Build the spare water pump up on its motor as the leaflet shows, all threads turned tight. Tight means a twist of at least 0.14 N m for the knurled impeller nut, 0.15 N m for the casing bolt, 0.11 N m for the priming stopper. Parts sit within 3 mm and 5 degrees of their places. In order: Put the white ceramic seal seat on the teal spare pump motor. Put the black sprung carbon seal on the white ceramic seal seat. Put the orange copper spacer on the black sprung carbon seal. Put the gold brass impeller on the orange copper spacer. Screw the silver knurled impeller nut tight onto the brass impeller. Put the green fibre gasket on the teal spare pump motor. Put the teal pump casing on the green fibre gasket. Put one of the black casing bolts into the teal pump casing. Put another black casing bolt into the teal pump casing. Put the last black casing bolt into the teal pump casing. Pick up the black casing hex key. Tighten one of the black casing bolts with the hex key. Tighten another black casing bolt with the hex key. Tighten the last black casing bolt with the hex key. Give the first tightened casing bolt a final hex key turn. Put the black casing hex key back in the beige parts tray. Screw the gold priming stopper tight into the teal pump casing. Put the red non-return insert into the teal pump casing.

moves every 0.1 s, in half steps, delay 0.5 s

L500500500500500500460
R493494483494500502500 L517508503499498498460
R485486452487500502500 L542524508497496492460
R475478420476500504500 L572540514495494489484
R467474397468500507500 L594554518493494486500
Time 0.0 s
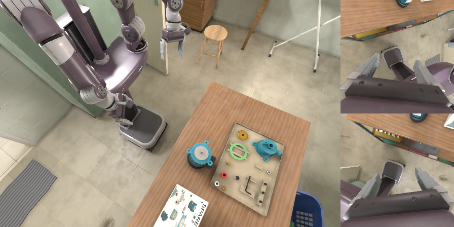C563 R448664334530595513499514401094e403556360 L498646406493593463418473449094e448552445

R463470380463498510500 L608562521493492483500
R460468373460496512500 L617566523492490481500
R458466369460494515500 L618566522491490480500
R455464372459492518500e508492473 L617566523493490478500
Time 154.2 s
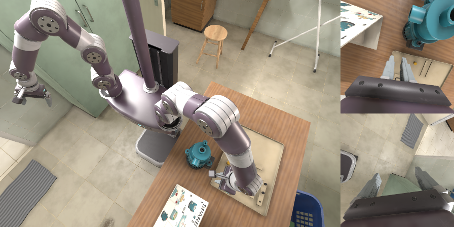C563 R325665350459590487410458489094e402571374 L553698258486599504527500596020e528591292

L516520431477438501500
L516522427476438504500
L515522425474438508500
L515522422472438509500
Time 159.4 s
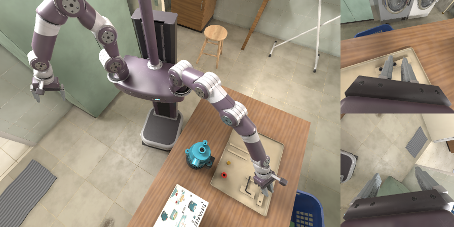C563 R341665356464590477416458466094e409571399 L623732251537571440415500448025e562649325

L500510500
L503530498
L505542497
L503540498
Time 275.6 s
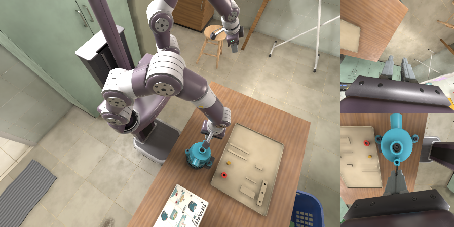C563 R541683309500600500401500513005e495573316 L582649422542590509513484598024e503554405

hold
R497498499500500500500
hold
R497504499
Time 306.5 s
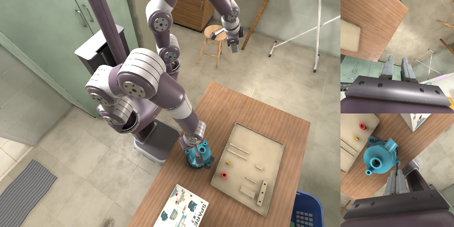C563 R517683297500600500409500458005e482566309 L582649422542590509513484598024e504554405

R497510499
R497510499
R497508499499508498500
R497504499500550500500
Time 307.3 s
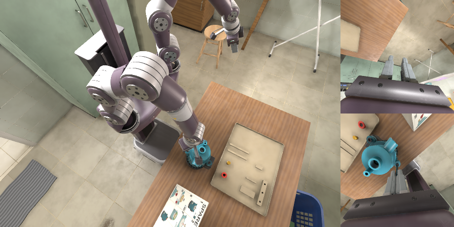C563 R517686297500600500409500459005e484568309 L582649422542590509513484598024e504554405

R498502501501622502500
R498502501500624500500
R498502501502624499500
R498502501502624499500
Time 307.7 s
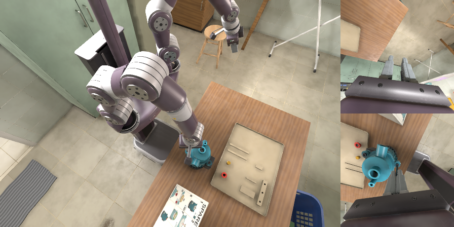C563 R517686297501600500406501533005e484568309 L582649422542590509513484598024e504554405

R500502500502622499500
R500502500500624500500
R500502500500624500500
R500502500502624499500
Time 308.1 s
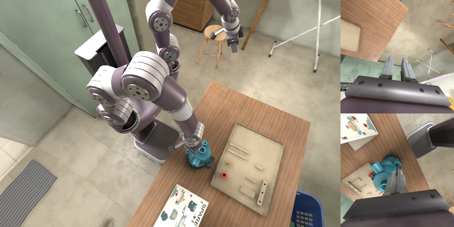C563 R516686298500600500466500594005e484568309 L582649422542590509513484598024e504554405

R502502499502624499500
R502502499500624500500
R502502499499624498500
R502502499499624498500
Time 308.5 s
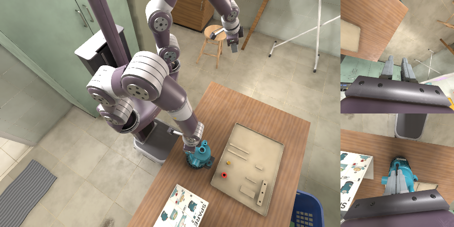C563 R516686298500600500541501591005e484568309 L582649422542590509513484598024e504554405

R501502497499624498500
R501502497500622500500
R501502497499624498500
R499502498499624498500
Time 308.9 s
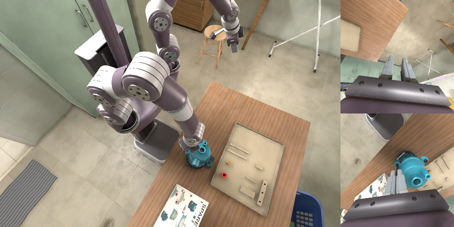C563 R517686298499600500599501515005e484568309 L582649422542590509513484598024e504554405

R499502498499624498500
R499502498500624500500
R499502498500614500500
R499502498500574500500
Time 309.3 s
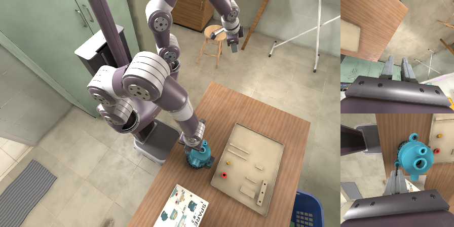C563 R517686298499600501581501441005e485568309 L582649422542590509513484598024e504554405

R499502498499530498500
hold
hold
R499494498500494500500
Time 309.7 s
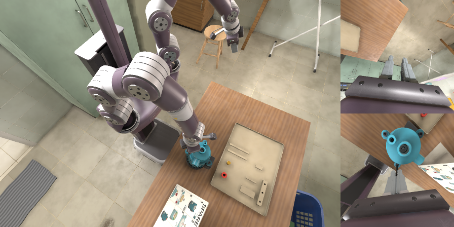C563 R517686298500600500506500400005e485568309 L582649422542590509513484598024e504554405

R499486498500480500500
R500482500500442500500
R498484501499404498500
R497490502499382498500
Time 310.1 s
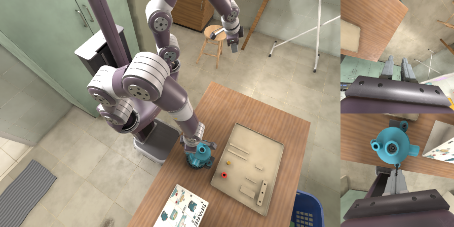C563 R517686298500600500484500401005e485568309 L582649422542590509513484598024e504554405

R497494502500380500500
R498498501500380500500
R498500501500380500500
R497500499500380500500
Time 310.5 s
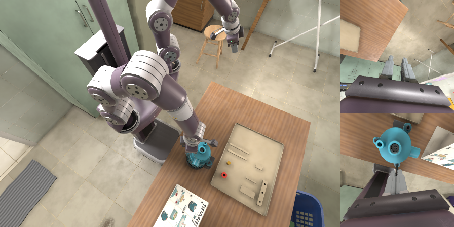C563 R517684297500600500523500403005e483566310 L582649422542590509513484598024e504554405

R496498501500378500500
R496498501500378500500
R496498501500380500500
R497498499500382500500
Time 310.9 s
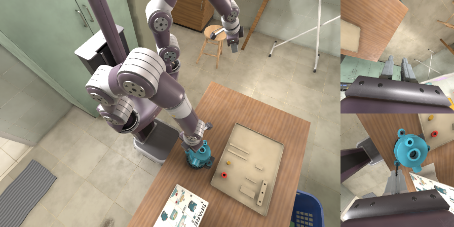C563 R517683298500600500583500445005e482566310 L582649422542590509513484598024e504554405

R497500499500380500500
R497500499498380501500
R497498499498378501500
R497498499500380500500
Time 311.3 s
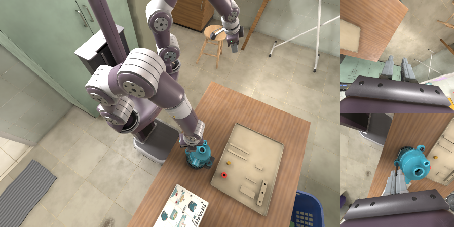C563 R517683298500600500596500529005e482566310 L582649422542590509513484598024e504554405

R498498497500378500500
R498500497499380498500
R499500498499380498500
R497498499500382500500
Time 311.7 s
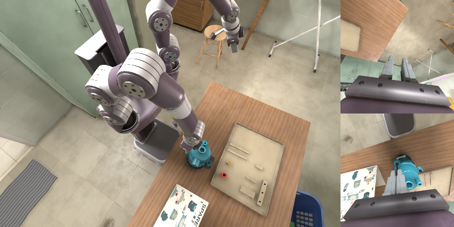C563 R517683298500600500530500596005e482566310 L582649422542590509513484598024e504554405

R499498498500380500500
R499498498499380498500
R499498498499380498500
R499498498500380500500
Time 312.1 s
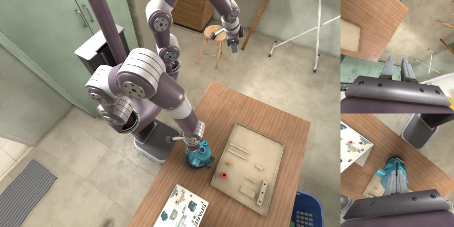C563 R517683298500600500455500589005e482566310 L582649422542590509513484598024e504554405

R500500500500388500500
R500500500499428498500
R498498501499470498500
hold
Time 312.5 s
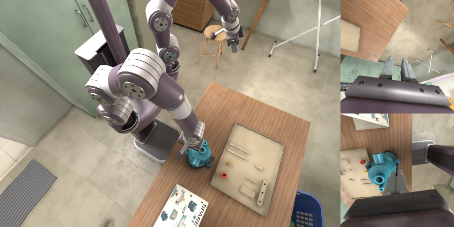C563 R517683297500600500403500523005e482566310 L582649422542590509513484598024e504554405

R497498499
R497500499
R497504499
R498508501
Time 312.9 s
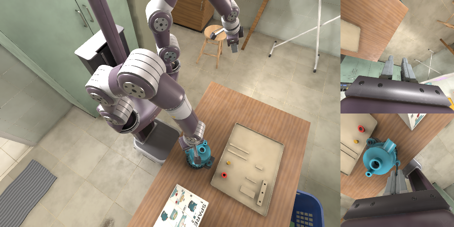C563 R517683297500600500408500460005e482566310 L582649422542590509513484598024e504554405

R498510501
R498510501
R497510499
R497508499500506500500
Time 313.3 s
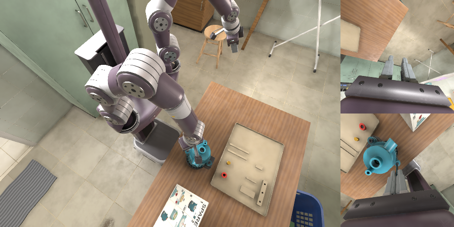C563 R517684297500600500409500459005e482566310 L582649422542590509513484598024e504554405

R497506499500544500500
R497502499501584502500
R497502499502606499500
R496502501502612499500
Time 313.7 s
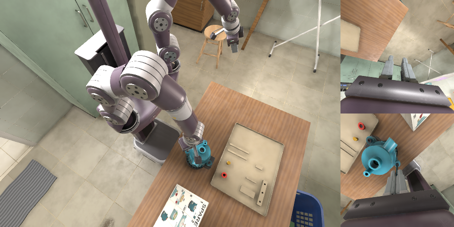C563 R517686297500600500408500460005e484568309 L582649422542590509513484598024e504554405

R496502501500614500500
R498502501501612502500
R498502501501612502500
R498502501503612501500
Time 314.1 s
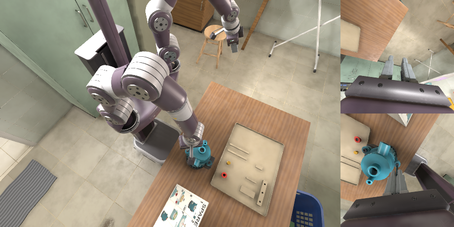C563 R517686297500600500400500507005e484568309 L582649422542590509513484598024e504554405

R498502501502610499500
R498502501502612499500
R498502501502612499500
R498502501502612499500
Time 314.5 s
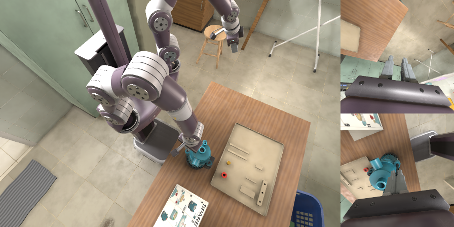C563 R517686298500600499444500583005e484568309 L582649422542590509513484598024e504554405

R498502501502612499500
R501504502502612499500
R500504500503612501500
R500504500503614501500
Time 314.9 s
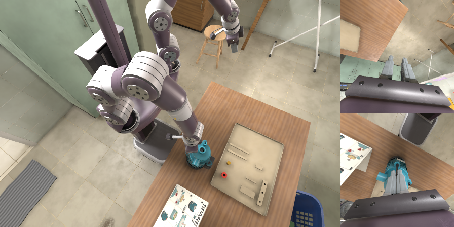C563 R516687298500600500521500598005e484568309 L582649422542590509513484598024e504554405

R500504500500612500500
R500504500500612500500
R500504500502614499500
R499504498502606499500
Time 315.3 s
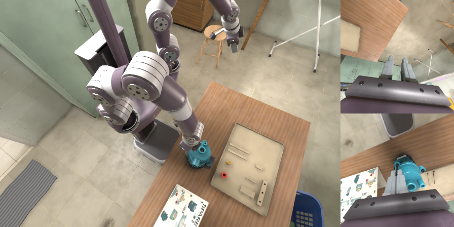C563 R517687298500600500585500553005e484568309 L582649422542590509513484598024e504554405

R499504498502570499500
hold
hold
hold
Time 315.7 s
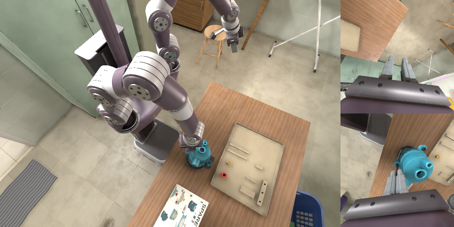C563 R517687298500600500597500477005e485568309 L582649422542590509513484598024e504554405

R499502498500550500500
R499502498500588500500
R499502498501570497500
R499502498501530497500
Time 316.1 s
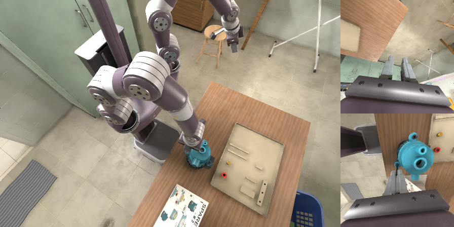C563 R517687298500600500591500458006e485568309 L582649422542590509513484598024e504554405

hold
hold
R499502498499494498500
R499502498499484498500
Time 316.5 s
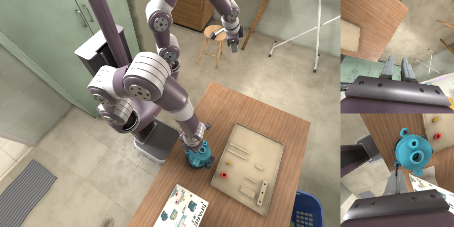C563 R517687298500600500567500426006e485568309 L582649422542590509513484598024e504554405

R497494499
R497482499500494500500
R499466498
R501456497500496500500
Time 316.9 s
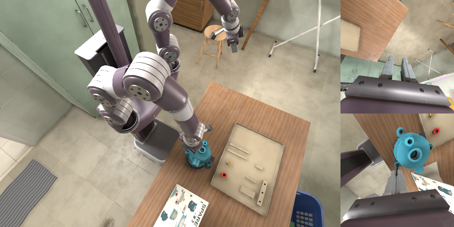C563 R517687298500600500568500426006e485568309 L582649422542590509513484598024e504554405

R502442496500484500500
R508426494500472500500
R515406490500460500500
R528394484500450500500
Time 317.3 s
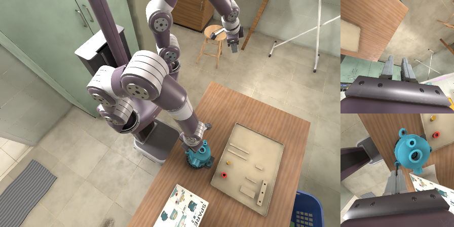C563 R517683298500600500572500431005e482566310 L582649422542590509513484598024e504554405

R553408467501442502500
R580436451501434502500
R595490444500432500500
R593538445499434498500
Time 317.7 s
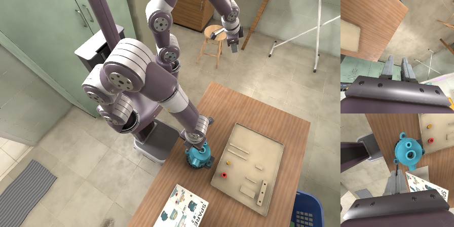C563 R520665296501600500586499449005e474560312 L582649422542590509513484598024e504554405

R567578457499440498500
R540596473499448498500
R518592488498460497500
R508574494498472497500
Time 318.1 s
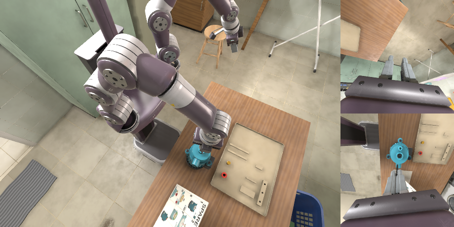C563 R534655288500600501599501487005e479561309 L582648422542590509513484598024e503554405

R503556498
R501540497
R499522498
hold
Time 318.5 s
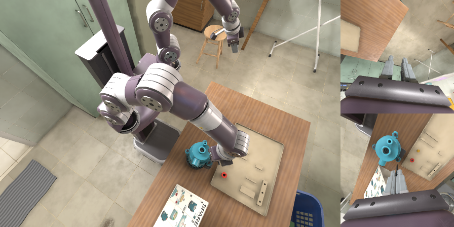C563 R544675281499600500597501525005e493572302 L582649422542590509513484598024e503554405

R497500502
hold
hold
hold
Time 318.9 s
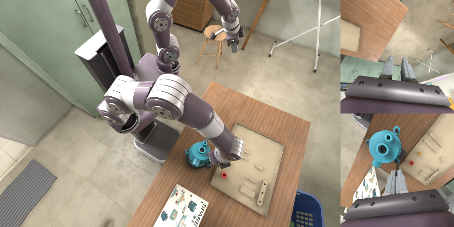C563 R545682281500600500596500529005e497577301 L582649422542590509513484598024e503554405

R494502502500476500500
R490504507500454500500
R488504508500444500500
R492504506500448500500
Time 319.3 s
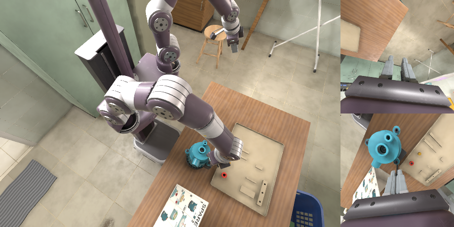C563 R545682281500600500596500529005e497577301 L582649422542590509513484598024e503554405

R497502502500466500500
hold
hold
R497498499
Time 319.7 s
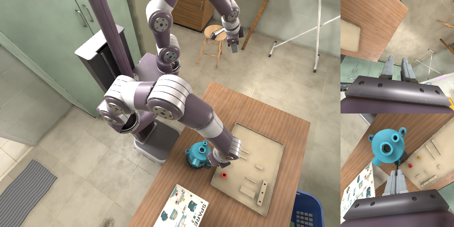C563 R543683282500600500582500557005e497577301 L582649422542590509513484598024e503554405

Re494508502 Le492514498
R496504501
R497508499
R499506498
